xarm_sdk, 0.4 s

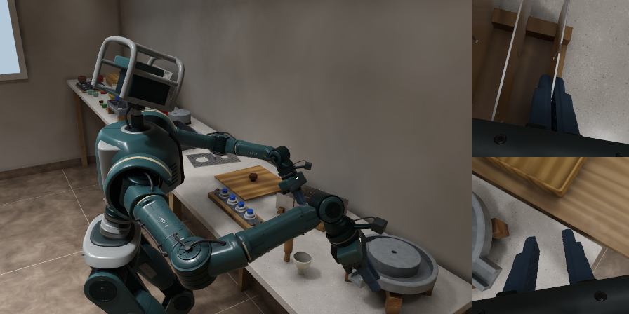R 586 -511 195, 56 -23 -79, -39 -92 -1, 27. L 604 42 62, 41 -43 -81, -71 -70 1, 2. Base. Camera 168 -1152 777, 13 91 -39, 99 -13 4
right.set_servo_cartesian([585.8, -511.2, 194.7, -179.6, -37.5, -23.3])
right.set_gripper_position(206)
left.set_servo_cartesian([604.1, 42.0, 62.1, 179.4, -36.2, -45.2])
left.set_gripper_position(14)
base.move(0.0, 0.0, 0.0)

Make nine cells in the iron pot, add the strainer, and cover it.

left.set_servo_cartesian([603.3, 43.0, 109.3, 179.4, -36.1, -45.1])
left.set_gripper_position(0)
base.move(0.0, 0.1, 0.0)
